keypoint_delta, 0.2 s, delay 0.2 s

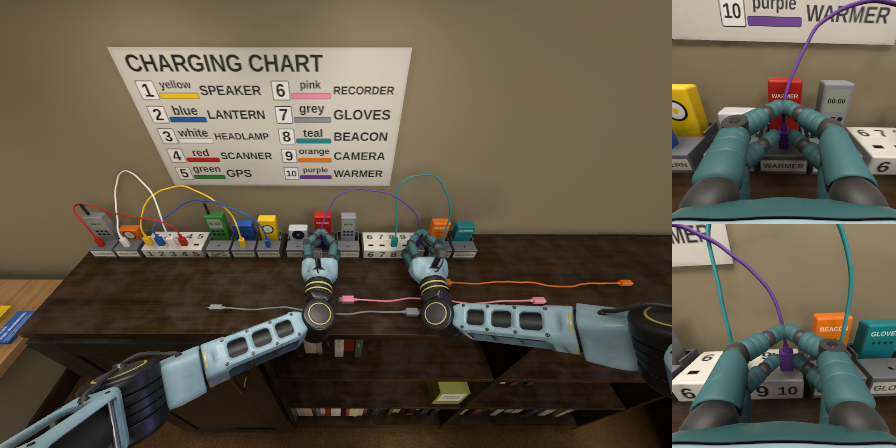R 216 501 486, 1 -3 100, 100 3 0, 0, tips 18 -4 131, 19 5 132, -19 16 131, -19 -10 130. L -36 497 481, 1 -4 100, 100 -1 -1, 0, tips 19 3 131, 19 -6 132, -19 -11 130, -19 11 130. Base. Head 0 43. Camera 574, 0 68 73, 100 0 0

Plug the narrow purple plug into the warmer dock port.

R500509502499502501499502501t500527481i500459465m500460473r500538472 L501507503499503501499503501t500471479i500541466m500538472r500462471 B500500500 E500500
